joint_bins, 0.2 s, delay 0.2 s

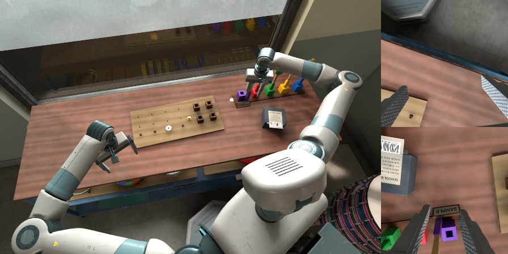R joints 65 80 -65 110 -94 92 -106, 485 -523 198, 0 0 -100, 71 71 0, 50. L joints 91 46 -86 110 -88 94 -115, 570 233 253, 0 0 -100, 0 100 0, 128. Torso joints 749. Base. Camera 99 210 1176, 39 -30 -87, -62 -78 -1

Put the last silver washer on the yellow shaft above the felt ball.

129 107 126 126 122 132 145 100 128 128 128 128 128 128 128 255 128 128 128 128
